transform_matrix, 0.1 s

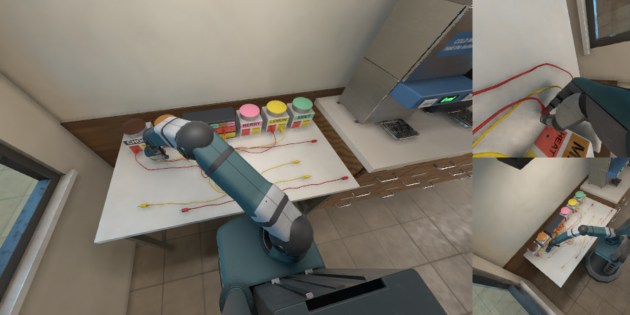R 609 451 37, 51 -27 -82, 1 95 -31, 2, tips 16 35 124, 16 58 126, 7 45 62. Base. Head -12 55. Camera 11 158 733, 56 -12 -82, -21 -98 0
matrix: -0.863 0.006 0.505 0.609 -0.151 0.951 -0.269 0.451 -0.482 -0.308 -0.820 0.037; gripper: 0.002; thumb: 0.016 0.035 0.124; index: 0.016 0.058 0.126; middle: 0.007 0.045 0.062
base: 0.000 0.000 0.000
head: -0.211 0.959

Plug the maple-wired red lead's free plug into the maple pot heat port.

matrix: -0.866 -0.014 0.500 0.614 -0.184 0.939 -0.291 0.445 -0.465 -0.344 -0.816 0.037; gripper: 0.000; thumb: 0.019 0.047 0.120; index: 0.018 0.045 0.122
head: -0.208 0.957
